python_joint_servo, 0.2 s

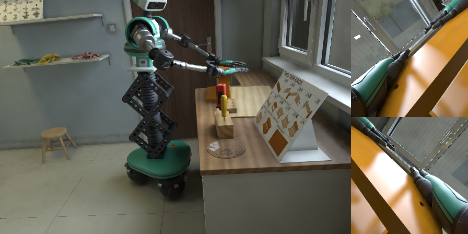R joints 54 48 -78 92 -12 -15 80, 590 -107 863, 46 27 -84, 73 42 54, 29, tips 54 104 74, 26 143 97, 5 154 102, -17 144 98, -40 123 85. L joints 59 50 -86 93 -23 -17 95, 589 117 863, 48 -26 -84, -73 41 -54, 30, tips 56 -104 74, 27 -144 97, 4 -153 102, -18 -145 97, -40 -123 85. Torso joints 294. Base. Camera 518 -1814 1291, -19 92 -36, 98 17 -9
right.servo_j([0.944, 0.841, -1.367, 1.613, -0.213, -0.264, 1.397])
right.gripper.move(0.029)
right.move_thumb(0.054, 0.104, 0.074)
right.move_index(0.026, 0.143, 0.097)
right.move_middle(0.005, 0.154, 0.102)
right.move_ring(-0.017, 0.144, 0.098)
right.move_little(-0.040, 0.123, 0.085)
left.servo_j([1.034, 0.874, -1.495, 1.627, -0.406, -0.291, 1.655])
left.gripper.move(0.030)
left.move_thumb(0.056, -0.104, 0.074)
left.move_index(0.027, -0.144, 0.097)
left.move_middle(0.004, -0.153, 0.102)
left.move_ring(-0.018, -0.145, 0.097)
left.move_little(-0.040, -0.123, 0.085)
torso.move(0.294)
base.move(0.000, 0.000, 0.000)

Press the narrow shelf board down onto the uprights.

right.servo_j([0.825, 0.793, -1.253, 1.548, -0.349, -0.211, 1.428])
right.gripper.move(0.030)
right.move_thumb(0.055, 0.104, 0.074)
right.move_ring(-0.017, 0.145, 0.097)
left.servo_j([0.912, 0.833, -1.383, 1.564, -0.571, -0.254, 1.725])
left.move_thumb(0.058, -0.103, 0.074)
left.move_index(0.026, -0.144, 0.097)
left.move_ring(-0.018, -0.145, 0.098)
left.move_little(-0.040, -0.122, 0.086)
torso.move(0.292)
